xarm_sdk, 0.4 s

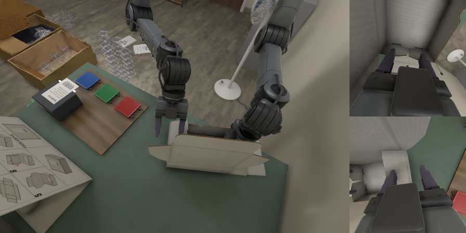R 538 -120 962, 55 1 -84, 1 -100 0, 64. L 540 107 919, -1 1 -100, -100 -3 1, 66. Base. Camera 770 -116 1457, -52 2 -85, -10 99 8
right.set_servo_cartesian([538.2, -119.7, 961.5, -179.8, -33.1, 0.6])
right.set_gripper_position(583)
left.set_servo_cartesian([539.8, 106.8, 919.0, 179.3, 0.6, -88.5])
left.set_gripper_position(595)
base.move(0.0, 0.0, 0.0)

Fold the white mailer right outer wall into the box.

right.set_servo_cartesian([544.9, -118.8, 927.9, -179.8, -33.0, 0.7])
right.set_gripper_position(585)
left.set_servo_cartesian([536.1, 107.4, 905.8, 177.8, 0.3, -88.7])
left.set_gripper_position(603)
